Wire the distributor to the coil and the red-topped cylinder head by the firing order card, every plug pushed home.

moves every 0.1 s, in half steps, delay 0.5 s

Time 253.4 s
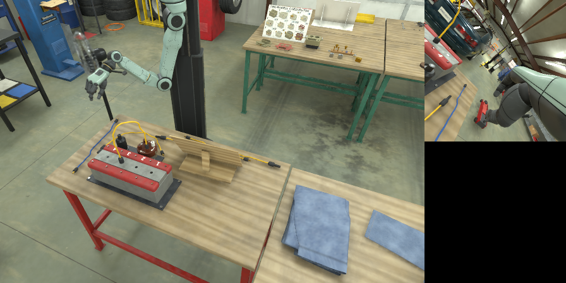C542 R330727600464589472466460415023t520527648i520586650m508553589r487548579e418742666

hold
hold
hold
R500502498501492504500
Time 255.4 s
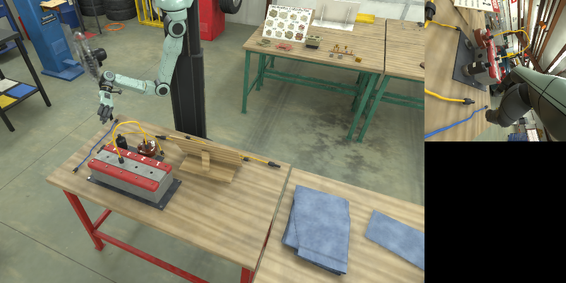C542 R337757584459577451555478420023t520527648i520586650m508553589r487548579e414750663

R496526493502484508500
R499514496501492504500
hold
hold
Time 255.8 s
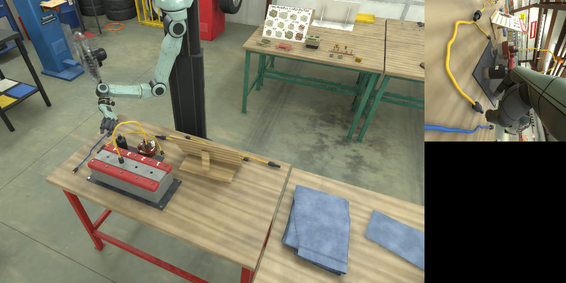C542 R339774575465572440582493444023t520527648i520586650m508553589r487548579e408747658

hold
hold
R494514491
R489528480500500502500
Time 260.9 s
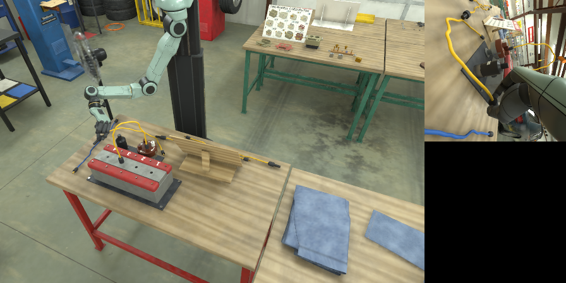C542 R336766564478581446582486445009t520537648i522574650m508554575r486552567e396739649

R524428435516526463500
R523442433516526463500t504531488i506470487
R525454432514526464500t504534486i506467485
R525464432514526464500t505534486
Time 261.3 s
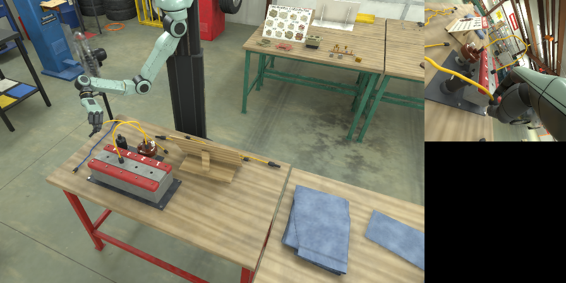C542 R340743554493590458567473431008t520537648i521574650m508555575r486552567e388731640

R525476434516526463500
R524488437516528465500
R521502442516528465500
R520512446516528465500
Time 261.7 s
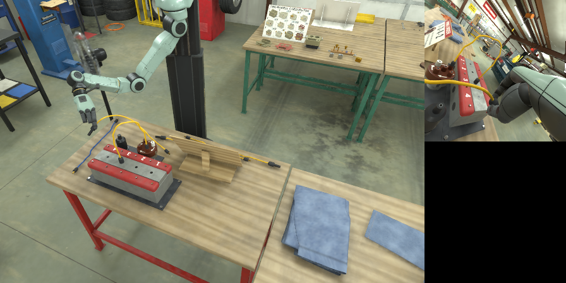C542 R346729540513594469542467416008t520537648i521574650m508555575r486552567e384720629

R518524453516528465500
R515534459516528465500
R511544467517526467500
R507550476517526469500
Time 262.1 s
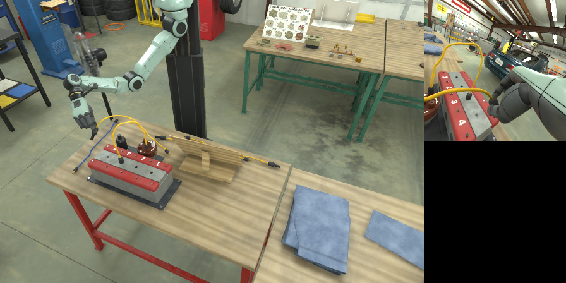C542 R352724525534591477515470406008t520538648i523574650m508555575r486552567e383713621

R505550485514522474500
R500544492511518479500
R500532498509514486500
R500522500506510490500
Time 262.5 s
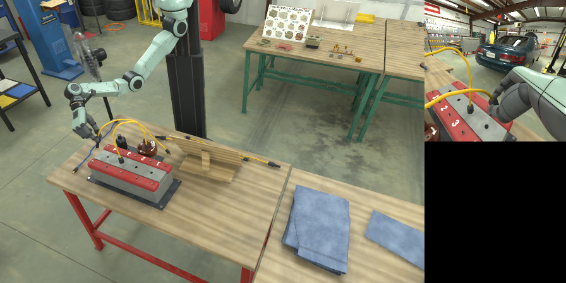C542 R356729515554582480489483402008t520538648i523574650m508555575r486552567e385710616

R500510500t506531488i504469487
Rt505524492i502476491m500500499r500500499
Rt504517495i501483494
Rt503515495i502485495
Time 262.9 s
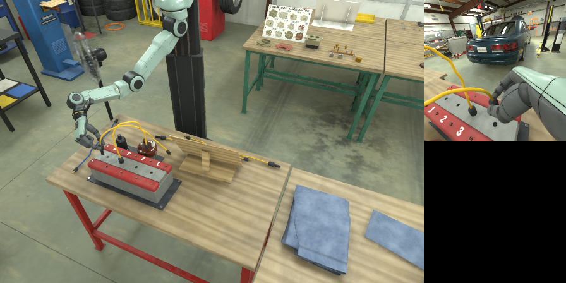C542 R358739512566572479472498404008t520538648i523574650m508555575r486552567e385709614

hold
Rm500500501
hold
hold
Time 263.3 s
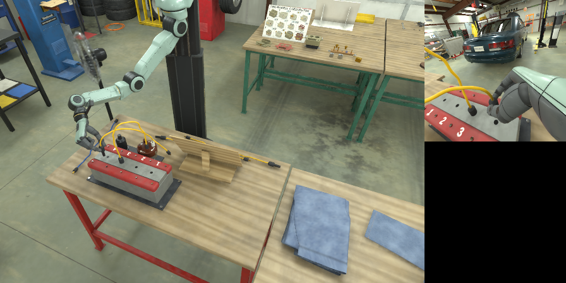C542 R358741512567571478469500405008t521537648i521574650m508555575r486552567e386710615

hold
hold
R501508506500500498500
R504514509497500497500
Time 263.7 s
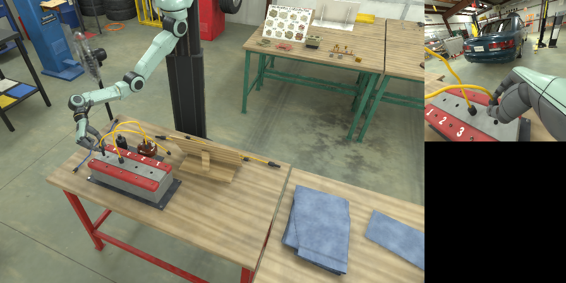C542 R358741512567571478469500405009t521537648i521574650m509555575r486552566e386710615

R506516509497500497500
R506514509497500497500t501516496r500500501
R506516509497500497500
R506516509497500497500
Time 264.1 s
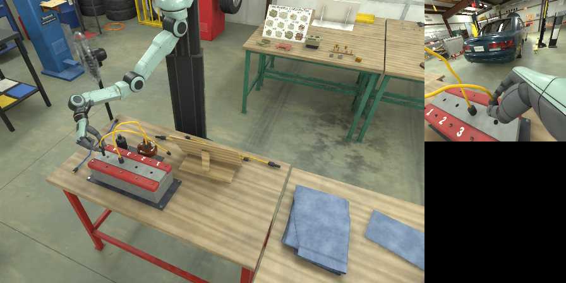C542 R358741512567571478469500405009t521537648i521574650m509555575r486552566e386710615

hold
R500502502
hold
hold
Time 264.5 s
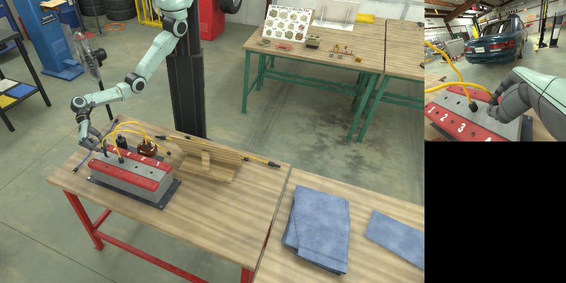C542 R359744514569569477469499405009t521537648i521574650m509555575r486552567e387714617

hold
R502500500
R502502501
R502504501
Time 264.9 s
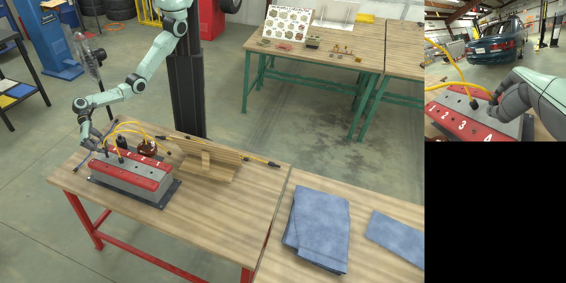C542 R360746515570568476469498405009t521537648i521574650m509555575r486552567e387715618

R500506500
R500506500
R500506500
hold
hold
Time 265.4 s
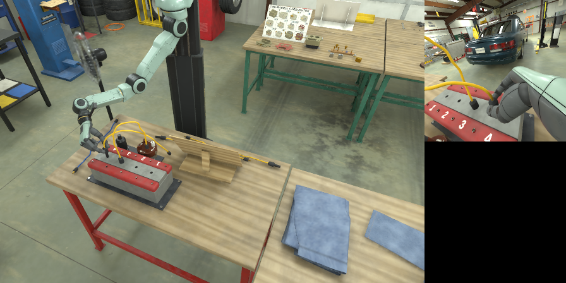C542 R360747515570568476469498405009t521537648i521574650m509555575r486552567e388716619

hold
hold
R498502500499500496500t500516495
R498506500499500494500
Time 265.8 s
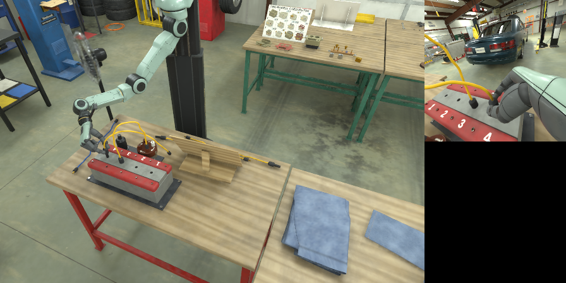C542 R360748515570568476469498405009t521537648i521574650m509555575r486552567e388716619

R498510500
R498512500
R500514500498500500500
R500516502494500501500
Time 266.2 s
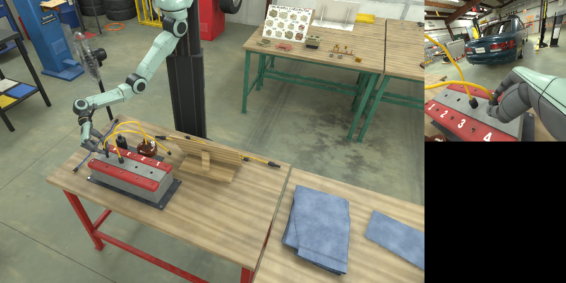C542 R360748515570568476469498405009t521537648i521574650m509555575r486552567e388716619

R500520502492500502500t501520494i503481494
R500520502493502504500t501523492i504478492
R502520501491500504500t501526490i505474490
R502524501490500502500t500530489i505471488
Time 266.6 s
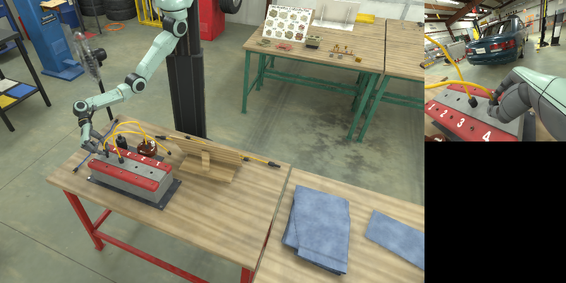C542 R359750515571566476469498405009t520537648i521574650m509555575r486552567e387715618

R502528500t499532487i505467486
R502530500t498533486i503466484
R503532497500500500500t497533487
R504532499i505465484
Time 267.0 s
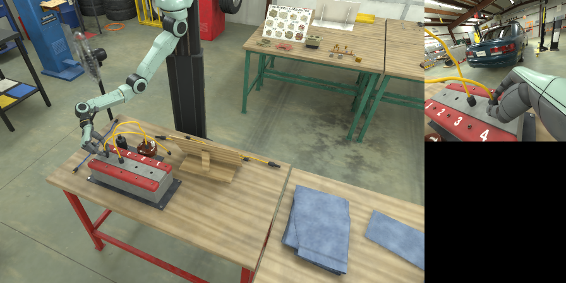C542 R359752515570566471469492405008t523537648i521574650m509555575r486552567e388717620

R504530499
R502528500
R502530500t500533487
hold
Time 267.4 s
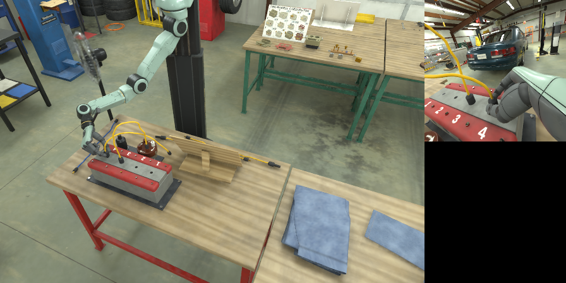C542 R359755516569565469469488406007t524539648i522575650m509555575r486552567e388718621

R504528499
hold
hold
R503514497512500499500
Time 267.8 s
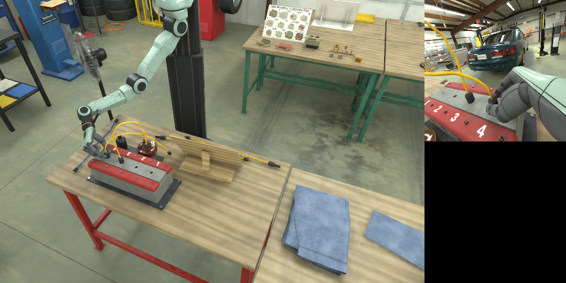C542 R359757516569565468469487406007t525538648i521575650m509555575r486552567e388717621

R501500496518500496500
R501496496516500496500
R501496498512500497500
Rt502535485i506467485
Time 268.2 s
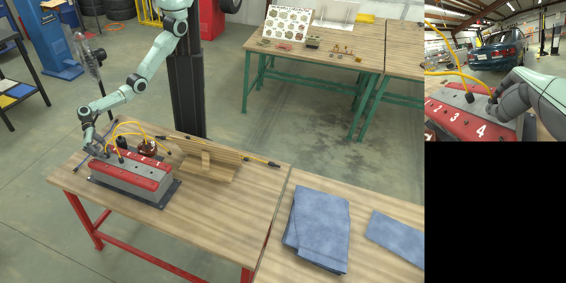C542 R359757515569565468469487406007t525538648i522574650m509555575r486552567e387717621

Rt502529489i505473489
R500496500502500500500t502524492i504478492r500500499
Rt501517495i502484495
Rt502521493i502480493
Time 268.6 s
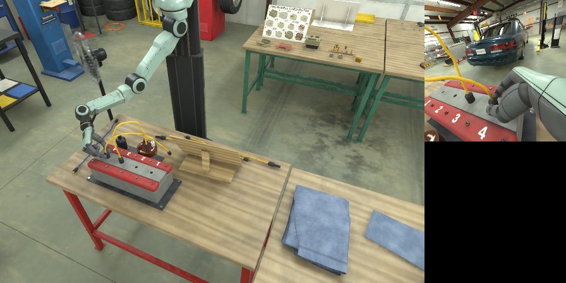C542 R359756515571566475469497405008t522537648i521574650m509555575r486552567e387715619

R502498500t503525491i503477491
Rt503521493i503481493
R500500500t501507498i501493498
R500502500t500499500i501500500
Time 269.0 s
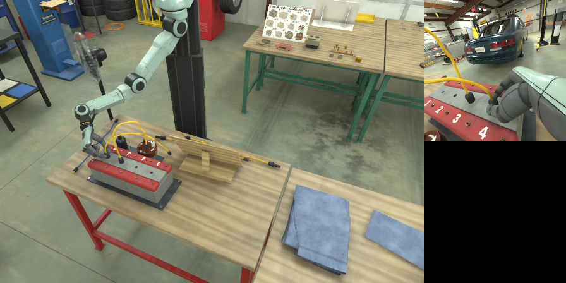C542 R359756515571566476469499405008t522537648i522574650m509555575r486552567e387715618

Ri500501500
R499500502t500499500i500501500
R495496503i500501500
R491488504t500497500i500503500
R483476506t499494500i499506500m500498503r500498504
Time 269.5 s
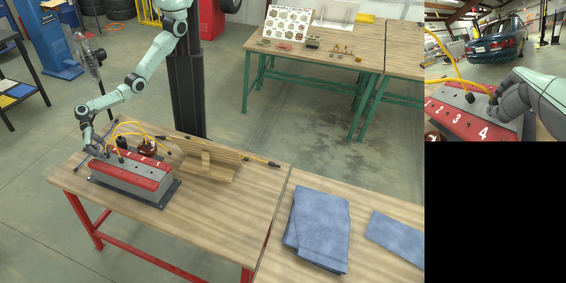C542 R359756515571566476469499405010t521536649i521574650m509555575r486552566e387714618

R478468511499500502500t499495500m500499507r500498506
R471458525490494511500t499498500i499503500r500499508
R470452540480486519500m499500507r500499507
R486448555473478527500t499501500m499500503r500499506
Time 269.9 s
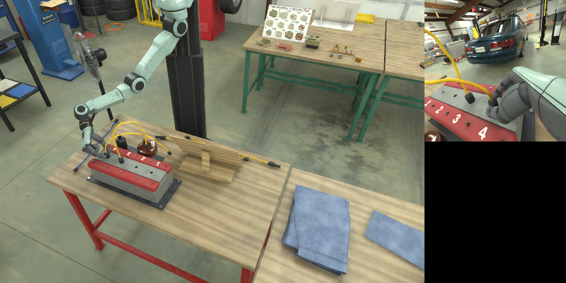C542 R359755515571566476469499405013t521534649i521577650m509555575r486552566e386714618

R513454565471470532500m500500503r500498505
R547468567471462532500m500500503
R576486562472458531500
R596500557474458531500m500500503
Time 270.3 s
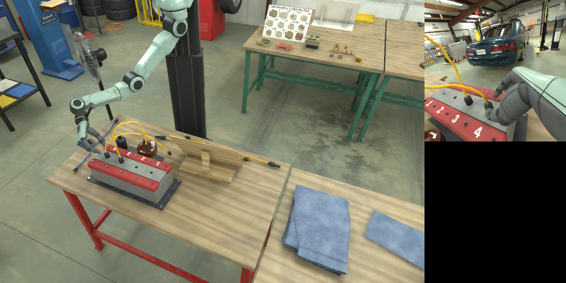C542 R353747519568569475472492404020t520529649i520582650m509553582r487550574e384713620

R609510554476458528500
R615516553478458528500m500500502
R617522550479458525500m500500502
R616528546479460525500
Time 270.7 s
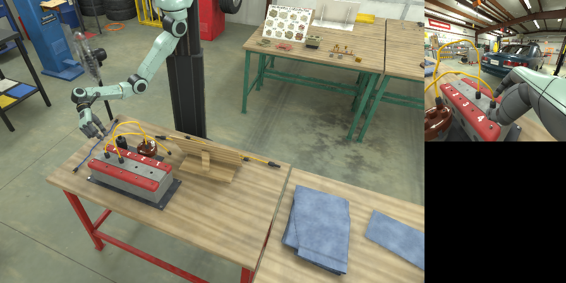C542 R358739533556579473500467406019t520530649i520582650m508553586r487548580e387722628

R615534543479462525500
R616540538479460525500
R615546532480460527500
R611556525476460528500
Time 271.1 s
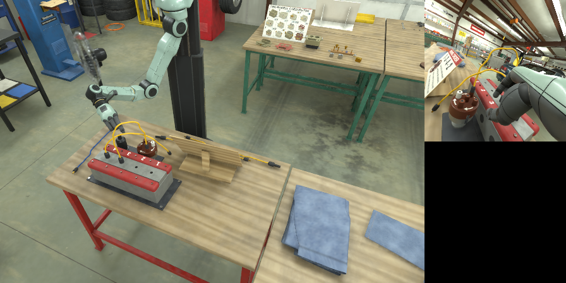C542 R381741545543586473537455418019t520530649i520582650m508553588r487548580e400736635

R605566518474460531500
R592572507475460533500
R576572500474462531500
R552564496477468526500
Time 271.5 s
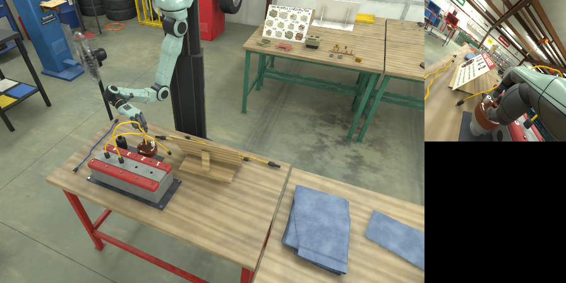C542 R406749554532589469567455441019t520530649i520582650m508553590r487548580e415745643

R532552495481474523500
R515536494486480518500
R507524496490486511500
R503512497495494505500
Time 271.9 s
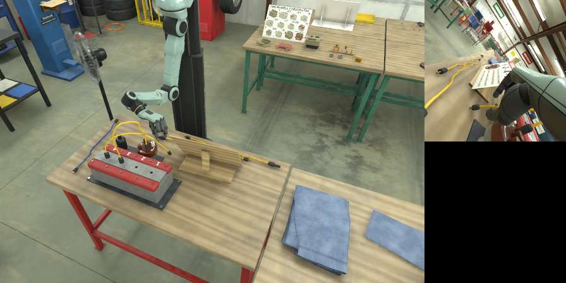C542 R427764556520589460590467472019t520530649i520582650m508553590r487548580e428751650

R500504500
hold
hold
hold
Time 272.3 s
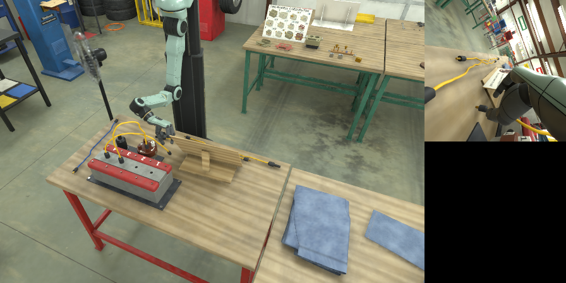C542 R433774555514586451598480493018t520530649i520582650m508553590r487548580e433752653

R502516491
R504532483498500500500
R506536480498500499500
R506532480
R505526485
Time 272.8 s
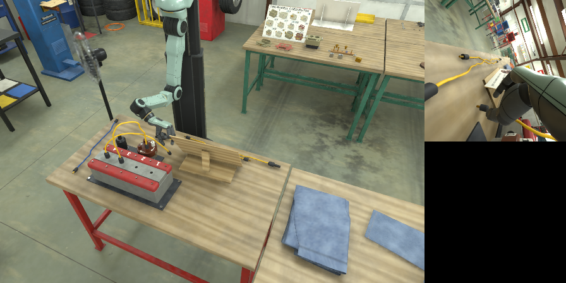C542 R433775555513586450598482495018t520530649i520582650m508553590r487548580e434753653

R504520489498500500500
R502514491
R503508493
R501504496
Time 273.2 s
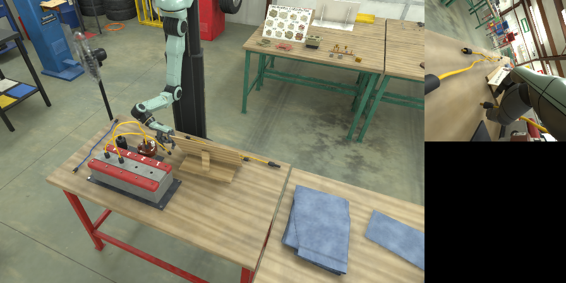C542 R434781551514585449598481495018t520530649i520582650m508553590r487548580e434752652

R500502498
hold
hold
Rt500502500i500498500
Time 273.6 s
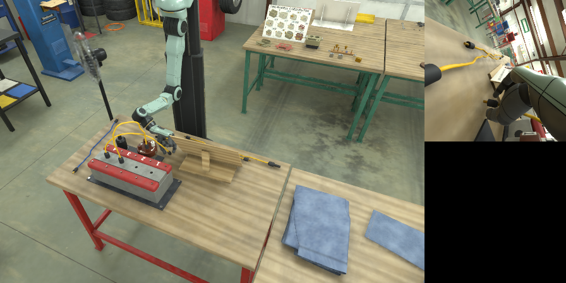C542 R434786548514585449598481495018t520530649i520582650m508553590r487548580e434752651

Rt500505500i501495500
hold
Rt500504500i501495500
Rt500504500i500495500
Rt500504500i500495500
Rt500504500i500495500
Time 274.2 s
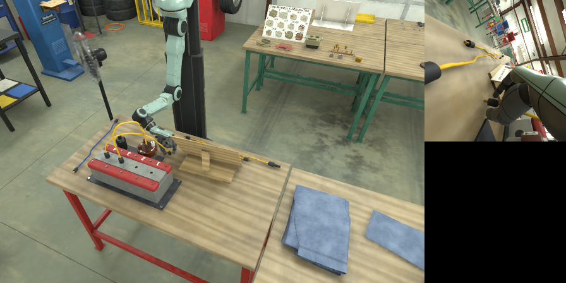C542 R434786548514585449598481495017t520531649i520582650m508553590r487548580e434752651

Rt500504500i501495500
Rt500506498i501493498m500500499
Rt501519493i503480492m500500497r500501497
Rt504532487i506469486m500499496r500500496
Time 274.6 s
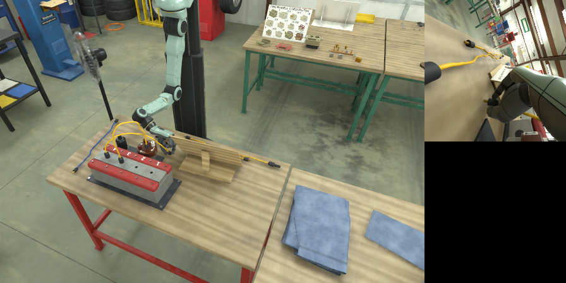C542 R434786548514585449598481495008t520537649i521575650m508553590r487548580e434752651

Rt504535485i506468484m500500496
Rt505535485i506468484m500500496r500500497
Rm500500496r500500497
Rm500500496r500500497
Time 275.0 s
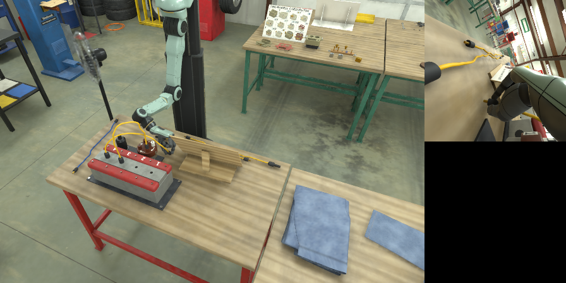C542 R434786548514585449598481495005t520538649i521572650m508553589r487548580e434752651

Rm500500496r500501497
Rt507534485m500500496r500501497
hold
Rt508534485m500501497r500501497
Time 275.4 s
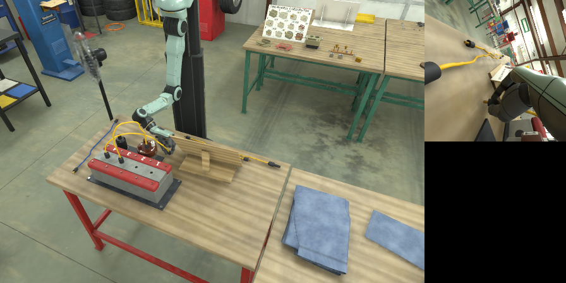C542 R434786548514585449598481495002t518540648i523570650m508553584r487549575e434752651

R500498500
R499490504
R496476509498500499500m500501499r500501498
R495458514495500497500
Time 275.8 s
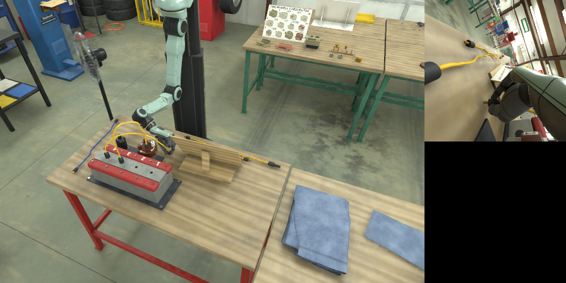C542 R434786548514585449598481495002t517540648i523570650m508553579r487549571e434752651

R494442516494502499500
R495424514492502500500t509534485r500501500
R495408512490502500500
R488400501490504502500
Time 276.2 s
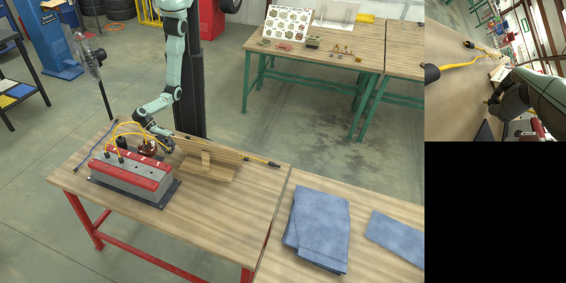C542 R434784549514585448598481495003t518540648i523571650m508554577r486550569e434752651

R479400491490504502500
R468402479489504505500
R457410473487506507500
R443420468487508507500
